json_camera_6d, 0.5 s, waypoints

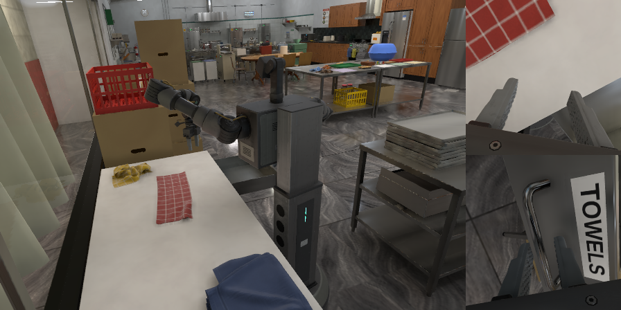R 260 78 2038, -74 67 0, -58 -65 -49, 26. L -227 -50 1687, 5 92 40, 46 -38 81, 59. Base. Camera 1604, -5 -92 -40
{"right": {"position": [0.260, 0.078, 2.038], "rotation": [0.332, 0.362, -0.871, -0.584, -0.647, -0.491], "gripper": 0.026}, "left": {"position": [-0.227, -0.050, 1.687], "rotation": [-0.888, -0.143, 0.436, 0.457, -0.377, 0.806], "gripper": 0.059}, "base": [0.000, 0.000, 0.000]}

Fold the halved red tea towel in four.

{"right": {"position": [0.279, 0.065, 2.039], "rotation": [0.329, 0.359, -0.874, -0.585, -0.649, -0.486], "gripper": 0.030}, "left": {"position": [-0.226, -0.052, 1.696], "rotation": [-0.888, -0.136, 0.440, 0.457, -0.372, 0.808], "gripper": 0.059}, "base": [0.000, 0.000, 0.000]}
